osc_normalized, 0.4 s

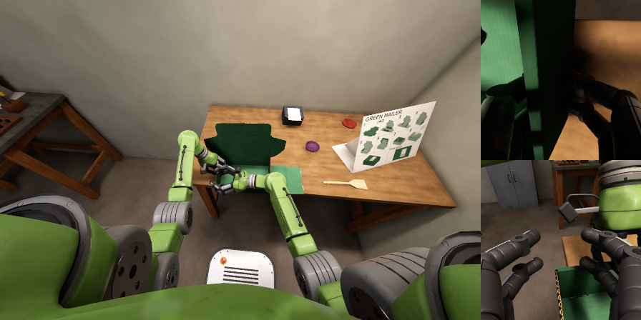R 423 141 122, 12 96 -25, 99 -12 0, 43, tips 18 -29 147, 18 30 147, -18 30 147, -18 -30 147. L 519 150 30, 1 -43 -90, -1 90 -43, 4, tips 19 9 143, 18 -11 144, -18 -11 144, -18 10 143. Base. Camera 101 7 757, 56 5 -83, 9 -100 0

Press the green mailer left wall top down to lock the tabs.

[-0.002, 0.025, -0.150, 0.008, 0.004, -0.009, 0.32, 0.000, 0.000, 0.000, 0.000, 0.000, 0.000, 0.000, 0.000, 0.000, 0.000, 0.000, 0.000, 0.000, 0.000, 0.000, 0.000, 0.000, 0.000, 1.00, 0.000, 0.007, -0.001, 0.000, -0.006, 0.005, 0.000, 0.000, 0.000, 0.000, 0.006, 0.000, 0.000, 0.000, 0.000]
